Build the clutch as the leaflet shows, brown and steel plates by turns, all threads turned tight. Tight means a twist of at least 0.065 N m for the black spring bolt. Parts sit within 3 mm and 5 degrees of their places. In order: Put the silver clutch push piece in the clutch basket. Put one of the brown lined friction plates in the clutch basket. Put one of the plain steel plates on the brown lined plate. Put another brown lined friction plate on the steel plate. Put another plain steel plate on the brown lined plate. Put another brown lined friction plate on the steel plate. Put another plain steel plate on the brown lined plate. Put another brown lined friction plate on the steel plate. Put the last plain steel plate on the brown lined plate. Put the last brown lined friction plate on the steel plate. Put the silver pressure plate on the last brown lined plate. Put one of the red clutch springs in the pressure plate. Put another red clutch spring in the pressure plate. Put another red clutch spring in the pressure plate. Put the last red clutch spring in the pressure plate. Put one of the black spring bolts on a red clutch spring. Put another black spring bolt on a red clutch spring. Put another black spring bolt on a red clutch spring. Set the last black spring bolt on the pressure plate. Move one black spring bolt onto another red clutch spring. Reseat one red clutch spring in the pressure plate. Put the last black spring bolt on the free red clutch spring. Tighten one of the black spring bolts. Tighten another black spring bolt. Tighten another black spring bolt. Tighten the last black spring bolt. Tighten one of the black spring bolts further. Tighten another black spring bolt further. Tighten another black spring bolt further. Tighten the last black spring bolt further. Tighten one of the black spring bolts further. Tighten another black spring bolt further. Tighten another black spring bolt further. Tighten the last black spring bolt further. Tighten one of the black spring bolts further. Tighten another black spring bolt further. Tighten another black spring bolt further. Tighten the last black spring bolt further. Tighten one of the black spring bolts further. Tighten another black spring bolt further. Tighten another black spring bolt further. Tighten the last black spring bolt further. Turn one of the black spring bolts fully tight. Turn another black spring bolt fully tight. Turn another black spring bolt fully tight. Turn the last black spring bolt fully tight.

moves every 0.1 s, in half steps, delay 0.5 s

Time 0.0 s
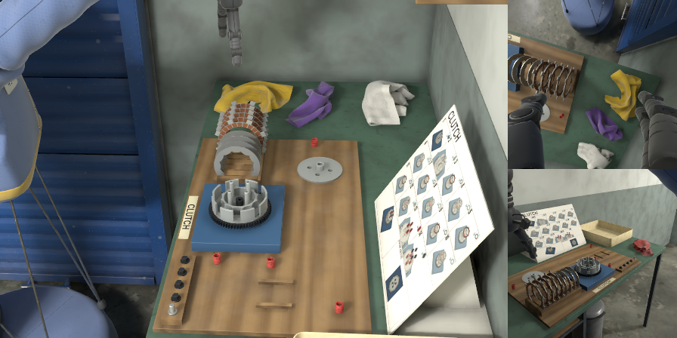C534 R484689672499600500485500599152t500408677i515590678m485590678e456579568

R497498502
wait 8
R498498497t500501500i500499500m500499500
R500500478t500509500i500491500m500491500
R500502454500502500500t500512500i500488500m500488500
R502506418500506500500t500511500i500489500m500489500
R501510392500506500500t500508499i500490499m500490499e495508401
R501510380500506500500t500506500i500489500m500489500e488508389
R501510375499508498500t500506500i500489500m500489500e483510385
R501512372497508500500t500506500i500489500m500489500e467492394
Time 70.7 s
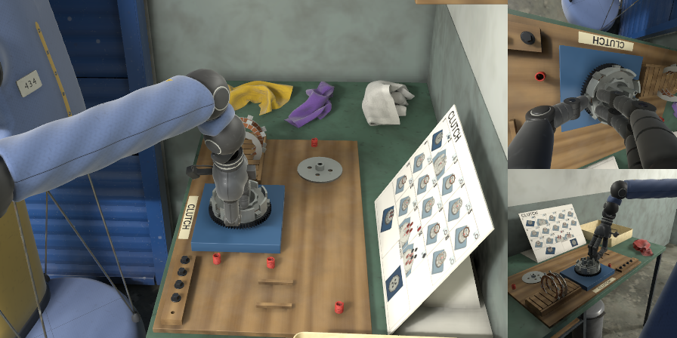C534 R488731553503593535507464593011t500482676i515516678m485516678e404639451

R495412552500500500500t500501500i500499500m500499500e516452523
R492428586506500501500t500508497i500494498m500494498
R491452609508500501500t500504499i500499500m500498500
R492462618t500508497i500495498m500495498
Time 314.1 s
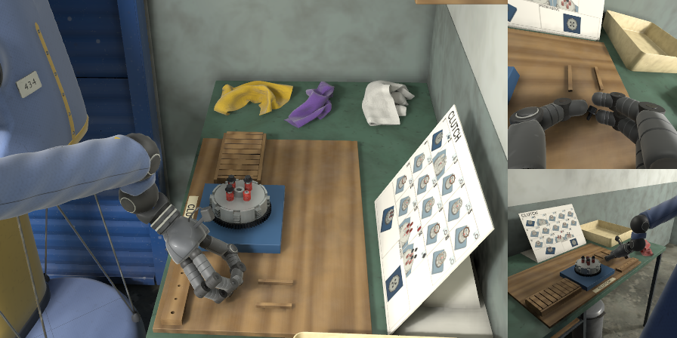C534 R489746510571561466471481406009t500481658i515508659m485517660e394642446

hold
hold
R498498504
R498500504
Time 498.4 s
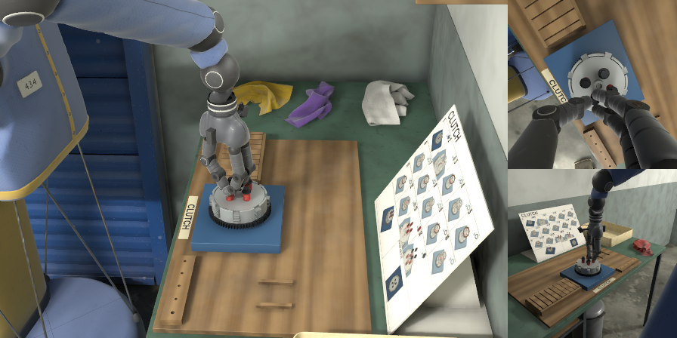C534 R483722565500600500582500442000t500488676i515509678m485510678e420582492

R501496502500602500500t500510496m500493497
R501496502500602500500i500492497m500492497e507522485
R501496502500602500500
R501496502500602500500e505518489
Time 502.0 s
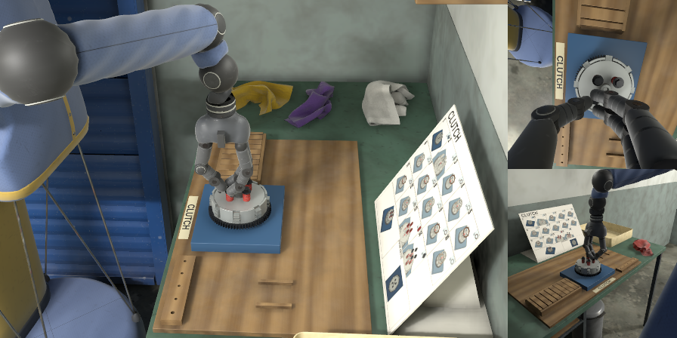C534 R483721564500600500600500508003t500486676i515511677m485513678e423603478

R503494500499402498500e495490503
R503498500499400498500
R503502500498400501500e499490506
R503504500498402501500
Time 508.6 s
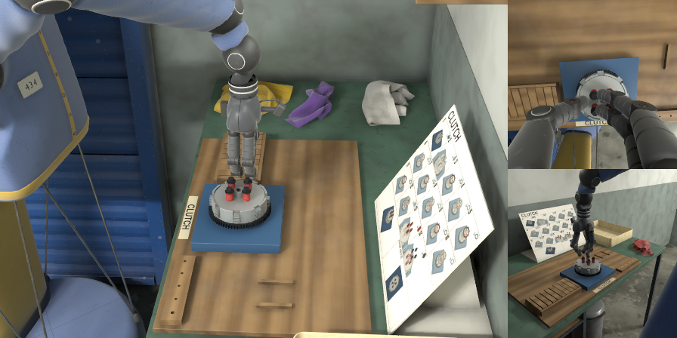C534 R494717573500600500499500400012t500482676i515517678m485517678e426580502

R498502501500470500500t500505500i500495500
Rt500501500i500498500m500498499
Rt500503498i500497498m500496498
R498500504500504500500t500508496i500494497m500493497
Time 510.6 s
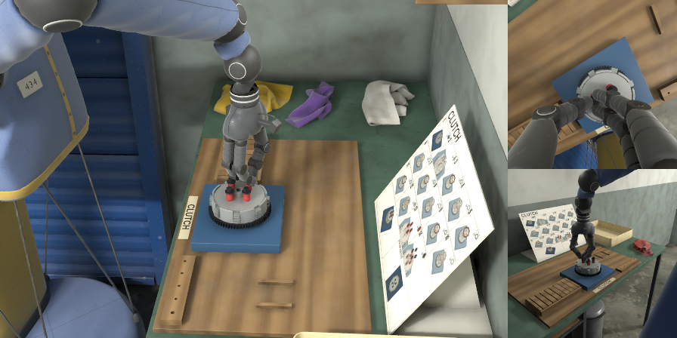C534 R495722573500600500425500434000t500489676i515509677m485510679e431589496

R497504500500602500500
R496504501500602500500
R496504501500602500500e505528482
R494504502500600500500
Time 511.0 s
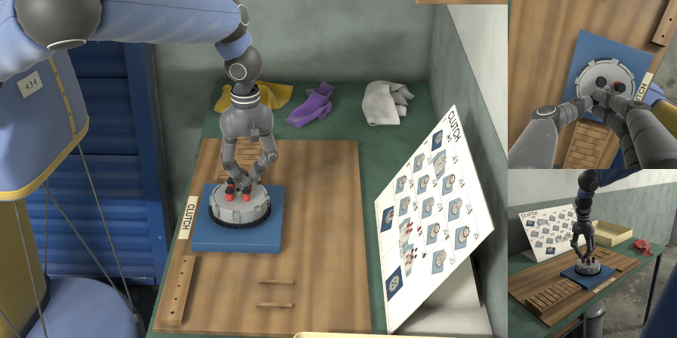C534 R495722572500600500400500502000t500489676i515509677m485509678e432594493

R494504502500602500500e504524485
R494504502500602500500
R492504503500602500500t500509496i500494497m500492496e504526485
R493504505500604500500e505526487
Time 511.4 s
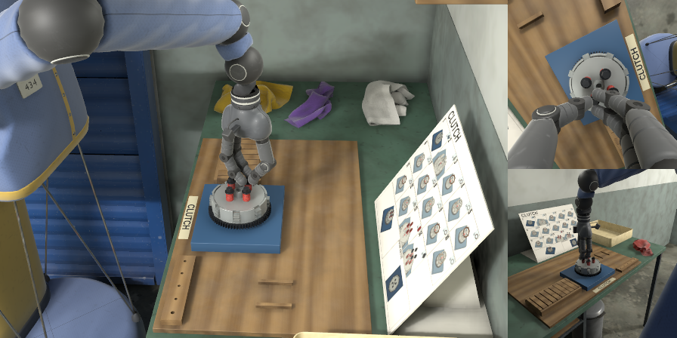C534 R495722572500600500427500568000t500490676i515508678m485509678e432599490

R493502505500600500500t500510496m500491496e505522489
R495502506501600502500e505524489
R495502506501598502500e505524489
R496502505500598500500e506524491
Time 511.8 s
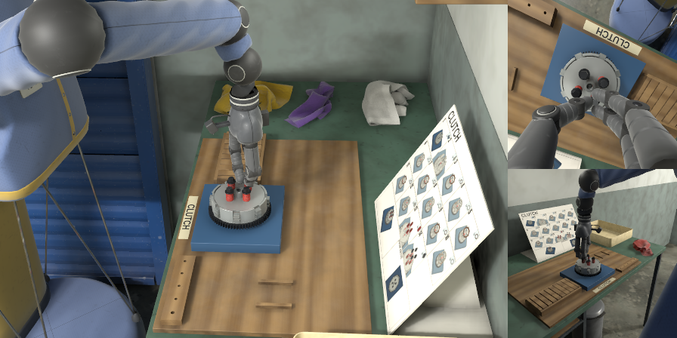C534 R494722571500600500491500600000t500490676i515508678m485509678e433603488

R497502507500598500500
R497502507500598500500e507524493
R497502507501598502500
R499500506500584500500t500508496m500491496e504514495
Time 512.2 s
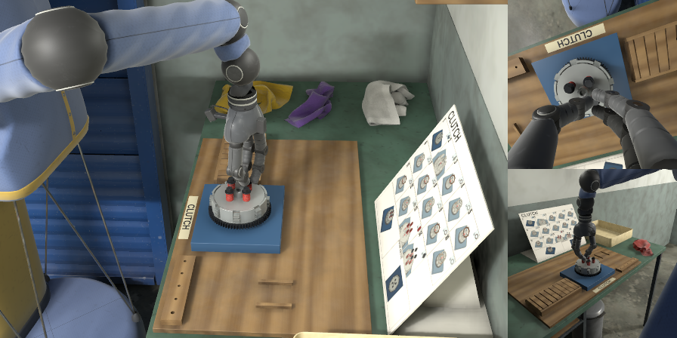C534 R493722571500600501566500575000t500490676i515508677m485510678e433607486

R501496504500546500500t500503498i500499499m500496498e497494500
R500490503500508500500t500495500i500506500m500503499e490470507
R498482501500472500500t500492501i500509501m500506500e485460510
R500476500500450500500t500491502i500510501m500507500e486466508
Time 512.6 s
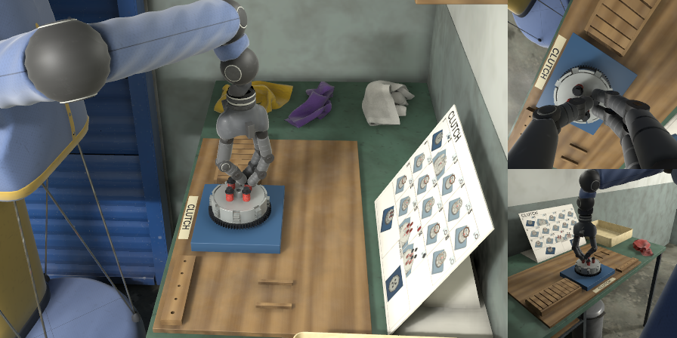C534 R493723572500600500597500523000t500491675i515508677m485510678e435611485

R500476500500442500500t500494501e489476505
R498482501500442500500t500498500i500502500m500502500e492484503
R500488500499442498500e495488503
R500494500499442498500e497490502
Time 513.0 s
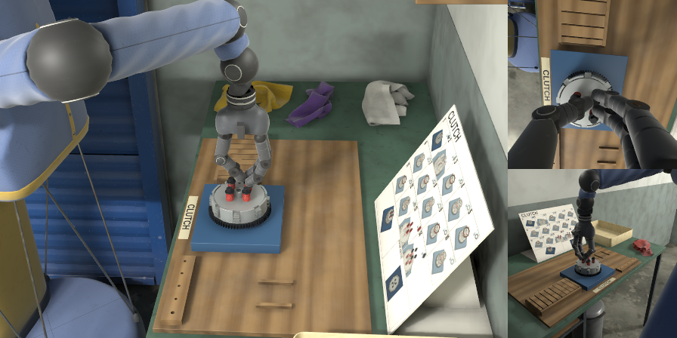C534 R493722573500600500600500498000t500488675i515510677m485512678e433606486

R500496500498440501500
R498498501498442501500
R500502500500442500500
R500506500500442500500e498496501
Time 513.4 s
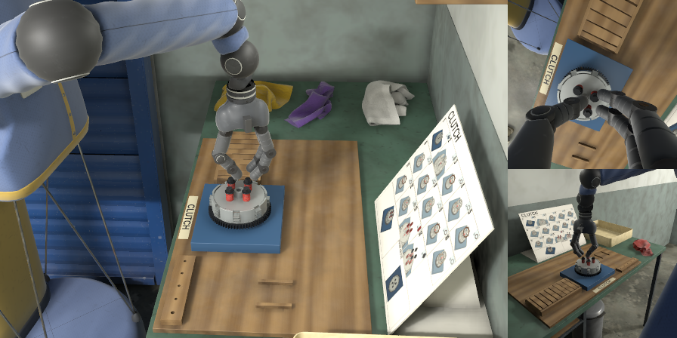C534 R493718572500600501593500537013t500482676i515517678m485517678e431601487

R501510502500444500500
R501512504499444498500t500504500i500495500m500495500
R501514502499442498500
R500510500500450500500i500495500m500495500e501498504
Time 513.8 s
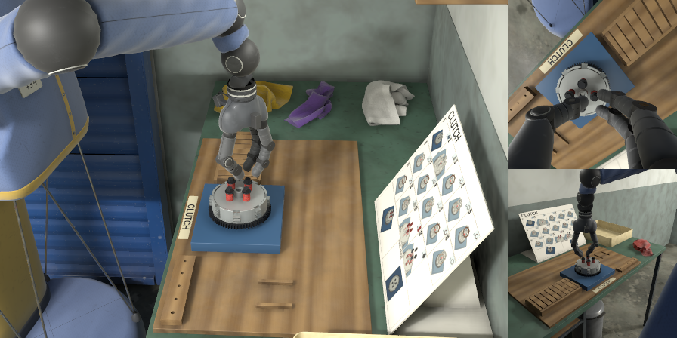C534 R493718572500600500569500573013t500482676i515517678m485517678e431600488

R498506501500472500500t500504500i500495500m500495500e501498504
Rt500504500i500495500m500495500
Ri500495500m500495500
R498498501t500502499i500499499m500497499
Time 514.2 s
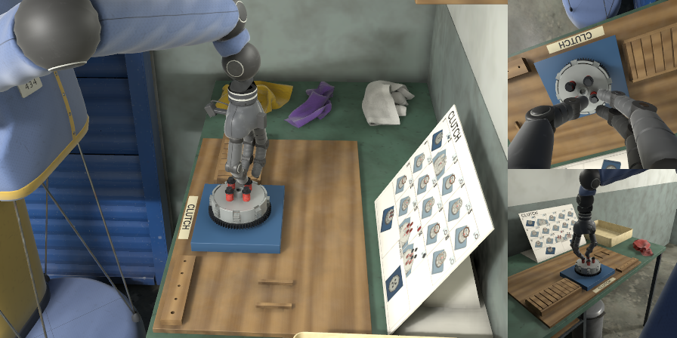C534 R493721572500600500534500594009t500484676i515515678m485515678e432599489

R498500501t500506497i500497498m500494497
R498504501t500510495i500494496m500491495
R500508503500510500500t500506497i500496498m500494497
R498506504500538500500t500507497i500496499m500493497
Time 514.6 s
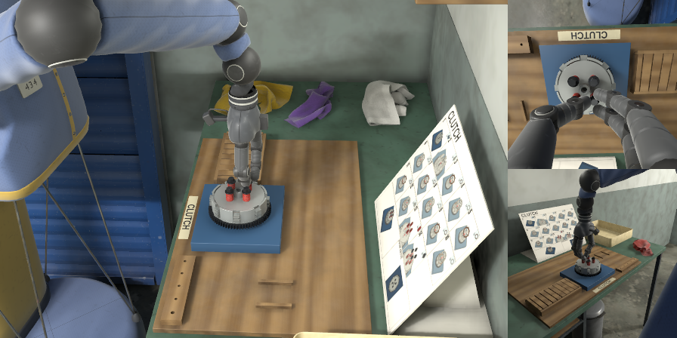C534 R493722571500600500517500599001t500487677i515509678m485511679e431598490

R496504505500562500500t500508497m500493497
R496504505500572500500t500509497i500497499m500492497e507518495
R498504504500564500500i500497499m500491497
R498504504498538501500t500509496
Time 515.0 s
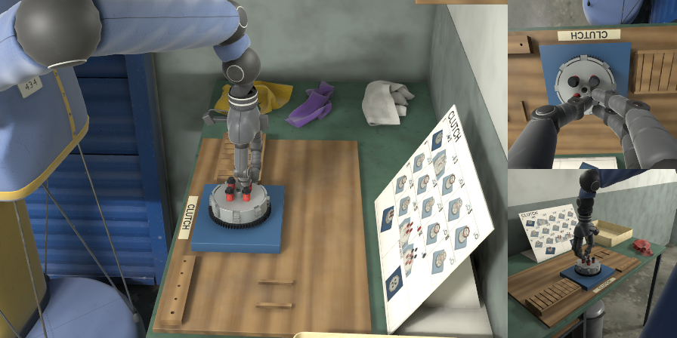C534 R493723571500600500517500598000t500489675i515506676m485510678e432599490

hold
hold
R498506504501520502500
R498508504501536502500
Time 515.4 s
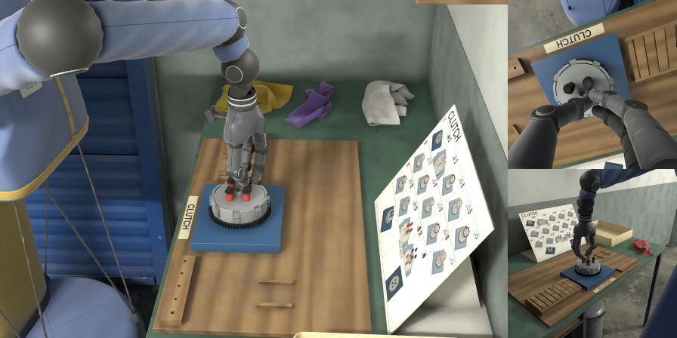C534 R493723571500600500556500583000t500490675i515503675m485510677e432601488

R498508504500528500500
R498508504500512500500
hold
hold
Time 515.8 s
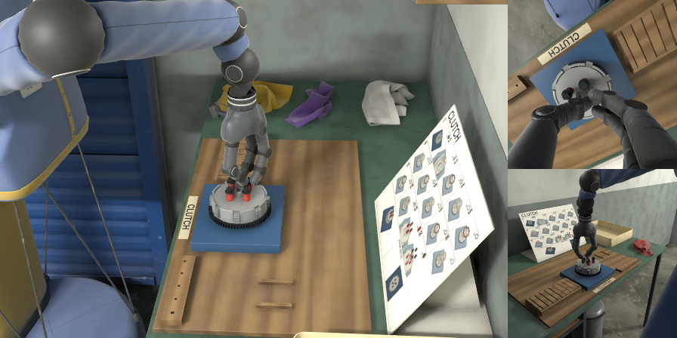C534 R493723572500600500565500576000t500490675i515503675m485509677e433602488

R498510504498520501500
R498512504500536503500e506512498
R498512504501530502500
hold
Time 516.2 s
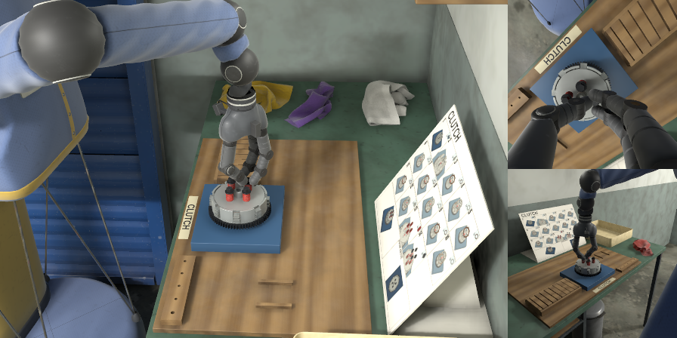C534 R493723572500600500576499565000t500490675i515502675m485509677e433603487

hold
hold
R498512504498520501500
R498514504500536503500
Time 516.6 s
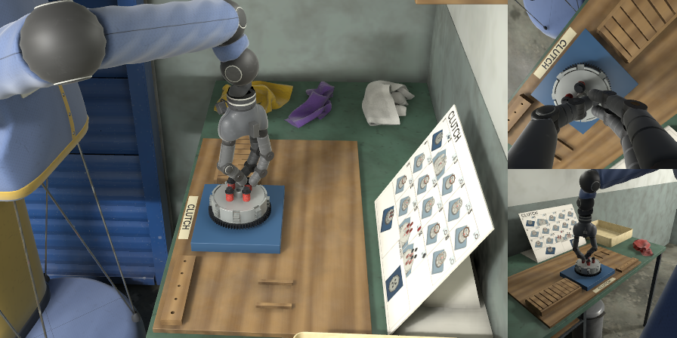C534 R493723572500600500585500553000t500489675i515502675m485509677e433604487

R498514504500528503500
R497514502500512503500
hold
hold
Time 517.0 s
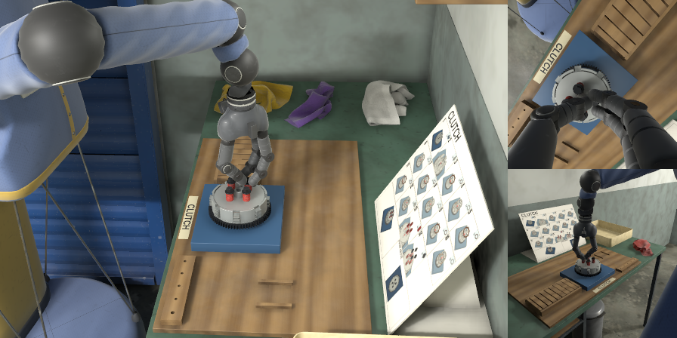C534 R493723572501600500589499547000t500489675i515502675m485509677e433604487

R497516502501520502500
R497518502501538502500e507516495
R497518502500530503500e508514497
R497518502500512503500
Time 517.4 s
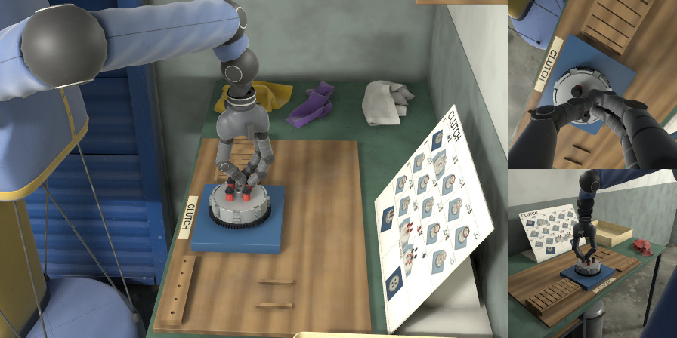C534 R493723572500600500594500535000t500489675i515502675m485509677e433605487

hold
hold
R497502502t500508497i500501500m500493498
R497490502500498503500t500502499i500506502m500499500
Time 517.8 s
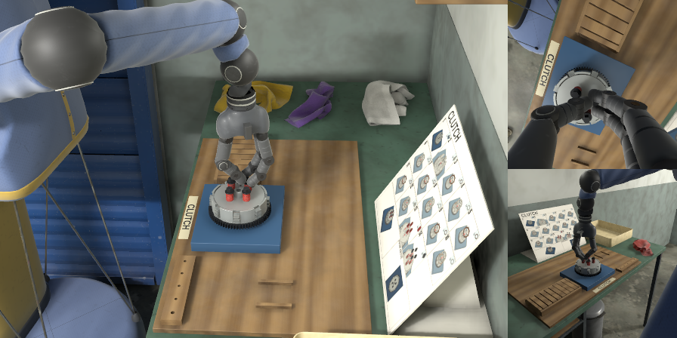C534 R493723572500600500598500519000t500489675i515502675m485509677e434605487

R498482501498482501500t500495501i500512503m500505501
R500476503500464500500t500492502i500514503m500507501
R500474503500454500500i500515504m500506500e490480502
R498480501500452500500i500507501m500504500e491480504
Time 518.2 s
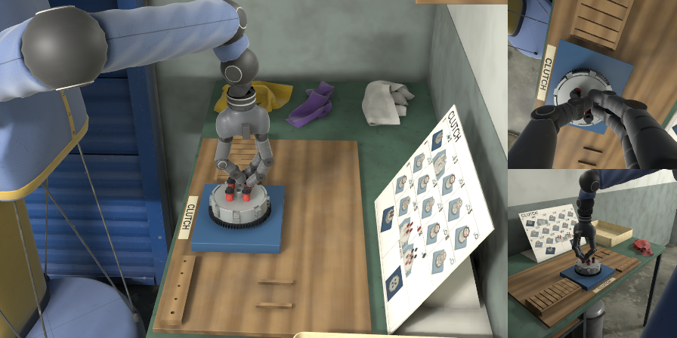C534 R493723572500600500598500518000t500489675i515502675m485509677e433606487

R500486500500450500500i500502500m500501500e493484505
R501490502500452500500
R500496500500452500500
R498498501497452500500
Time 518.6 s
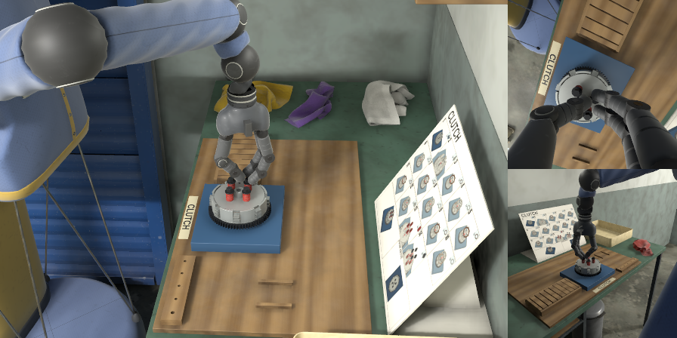C534 R493720572499600500594500535006t500485676i515513678m485514678e432603487

R498502501497452500500
R500504503500452500500e501494504
R501510502500452500500
R501512502500452500500t500505500i500496500m500495500
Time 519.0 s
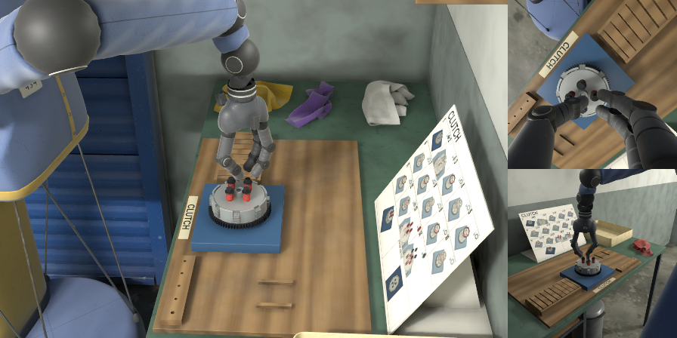C534 R493718572499600500576500565012t500482677i515517678m485517678e431600488

R500516500500452500500t500506500i500495500
R500512500500456500500t500506500m500495500
R500506503500472500500t500506500i500495500m500494500
Ri500495500m500495500
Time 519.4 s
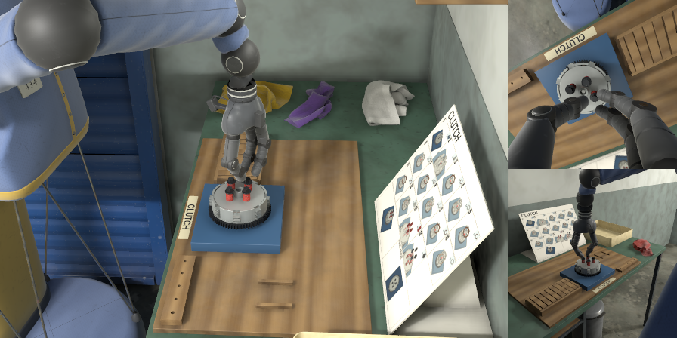C534 R493719571499600500549500587012t500482677i515517678m485516678e431598490

Rt500501499i500495500
Rt500504498i500499499m500499499
R498502501t500506497i500499498m500498498
R498508501
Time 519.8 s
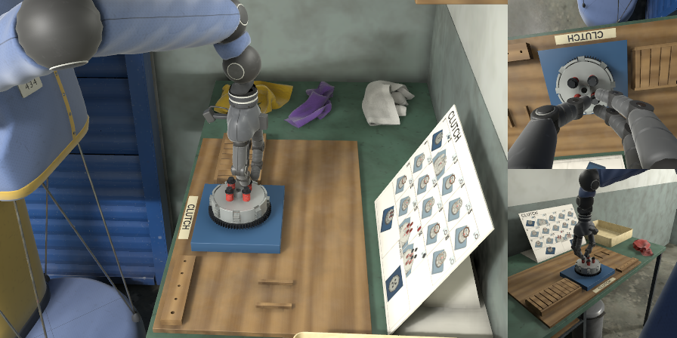C534 R493722571499600500519500598001t500488677i515512678m485511678e432599490

R498512504499506498500t500506497i500499499m500497499e504506502
R498510504499530498500t500506498i500499500e504510499
R498510504500556500500e507518495
R496510505501572502500e509524491
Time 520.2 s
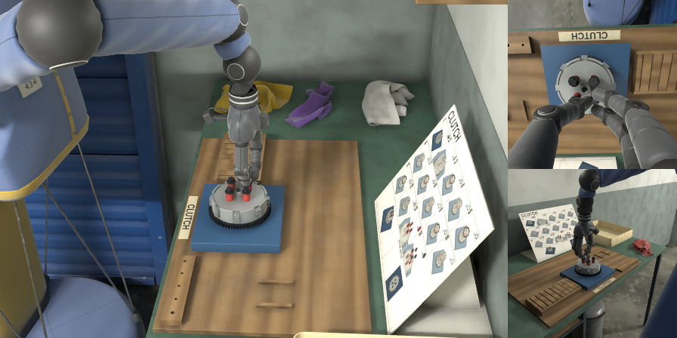C534 R493722571499600500517500599000t500489677i515508678m485508678e432599490

R496510505501570502500e509524491
R496510505500548500500
hold
hold
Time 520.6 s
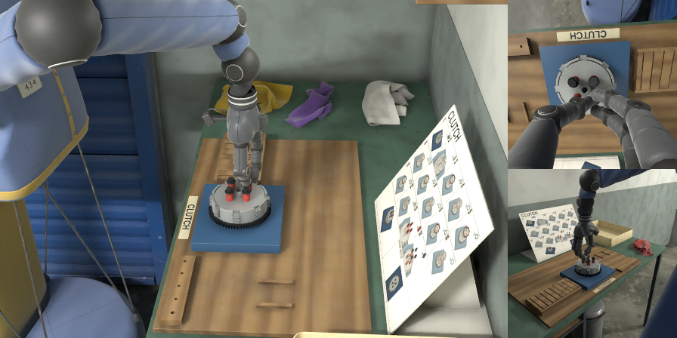C534 R493722571500600499529500596000t500491676i515507676m485508676e432599490

Rt500507497i500500501m500498499
R497508507501504502500
R496512508501520502500t500509496m500497499
R497514509500536500500i500499500
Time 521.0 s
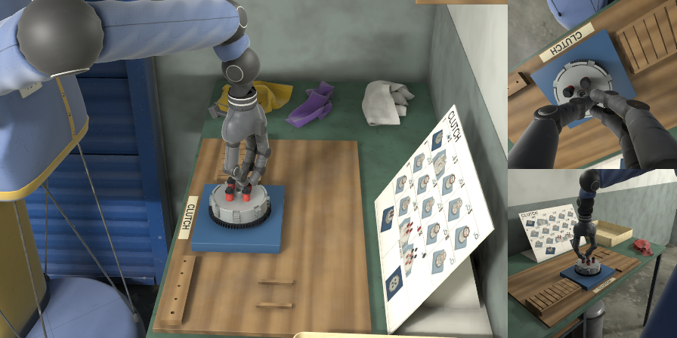C534 R493722571500600500563500577000t500491676i515505675m485506676e432601489

R497514509500530500500t500510496i500499500m500497499
hold
Rt500512495i500500501m500496499
hold
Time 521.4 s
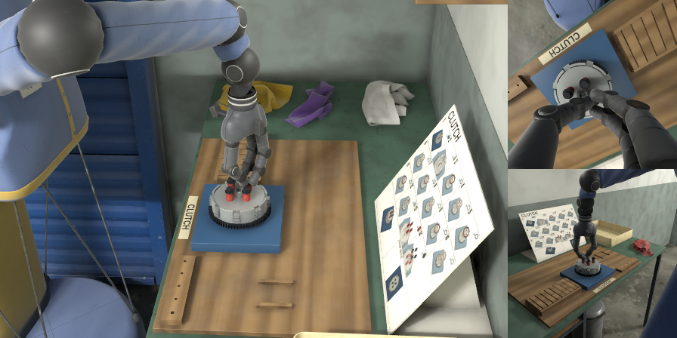C534 R493723571500600500567500574000t500491676i515504675m485505676e433602488

R500510510500504500500
R498510511500520500500
R498510514500534500500e507512500
R499510513501528502500
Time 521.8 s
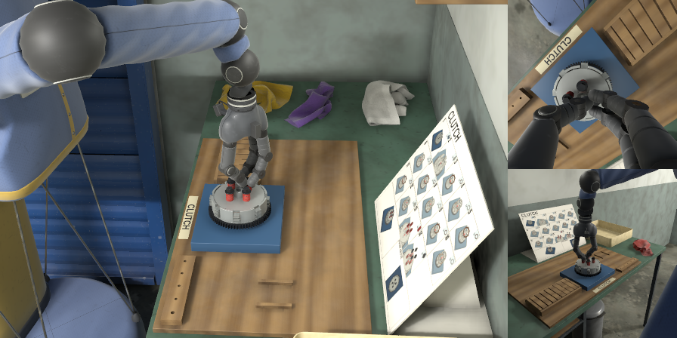C534 R493723571500600500576500565000t500491676i515502674m485505676e433603488

R499510513
hold
hold
R499498508t500511496i500502502m500498499
R499488506502498499500t500503498i500508503m500504501
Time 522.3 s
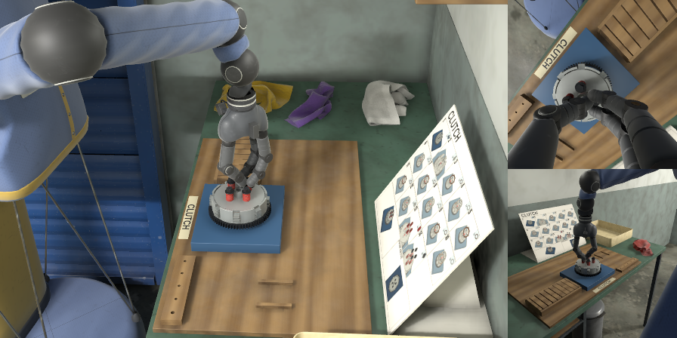C534 R493723571500600499585500552000t500490676i515501673m485504676e433604488

R499480506502484499500t500494500i500513504m500510502
R501476504502468499500t500491500i500515504m500512502
R501476504500460500500t500491500i500512503m500511502e492482503
R498482501500458500500t500495500i500506501e492482503
R500486500500456500500t500499500i500502500m500502500
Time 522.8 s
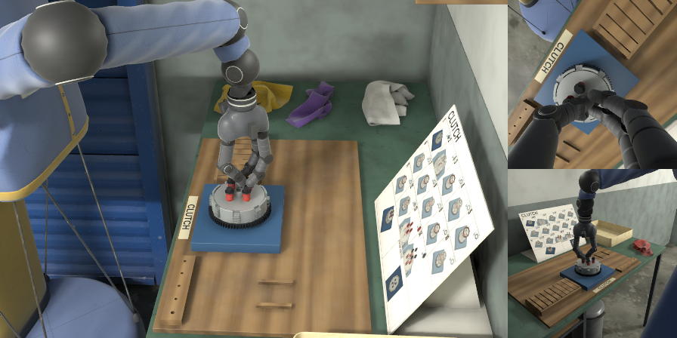C534 R493723571499600499586501551000t500491676i515501674m485504676e433604488

R500492500500456500500
R501494502500458500500
R500498503500458500500
R500500503497458500500e499492506
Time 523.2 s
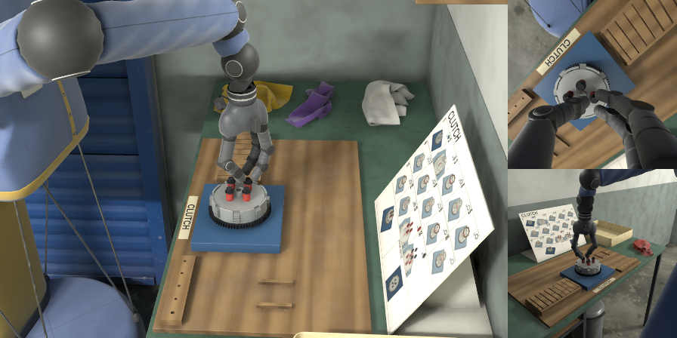C534 R493719572500600500572500569011t500482676i515516678m485516678e431600488

R500504503497458500500
R500510503500458500500
R500514500500458500500t500504500i500496500m500496500
R500516500500458500500m500495500e504502502
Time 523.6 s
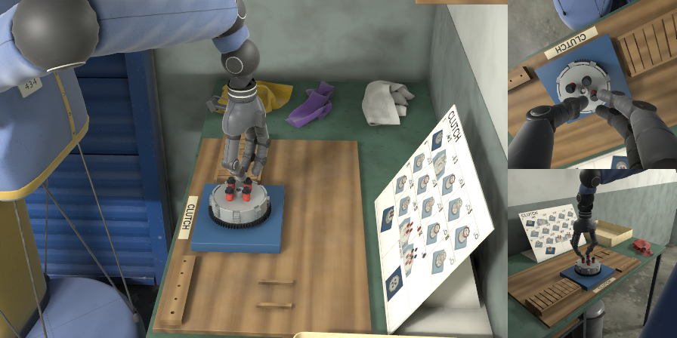C534 R493718571500600501548500588012t500482676i515517678m485517678e431598489

R501512502500460500500t500505500i500496500m500495500
R500506503500474500500t500504500i500495500m500495500
Rt500504500i500495500m500495500
Rt500502500i500495500m500500499
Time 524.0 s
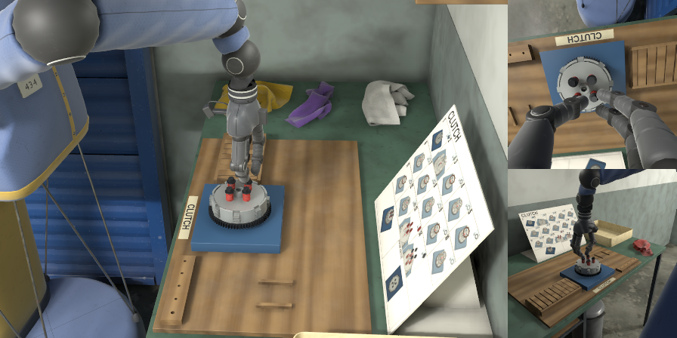C534 R493720571500600500519500598012t500482676i515517678m485517678e431598490

Ri500499500m500498499
Rt500505497i500497498m500495497
R498502504t500509496i500495497m500491497
R498508504499504498500t500507497i500496498m500492497
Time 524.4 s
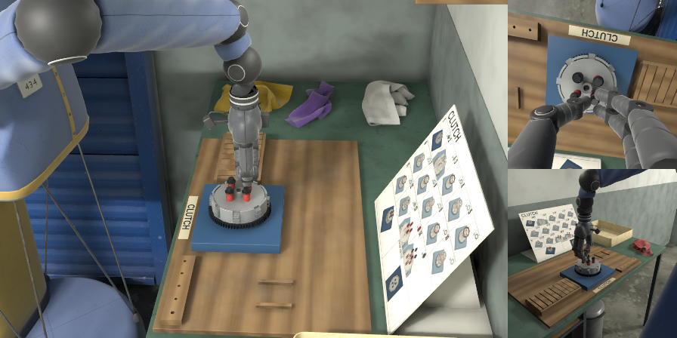C534 R494722571499600500496500600002t500487676i515511678m485512678e431597490

R498506504499528498500t500507497
R497506502500556500500t500508496i500497498m500493497e505518494
R495504503501570502500t500509496i500496498m500492497
R495504503500570500500t500509496
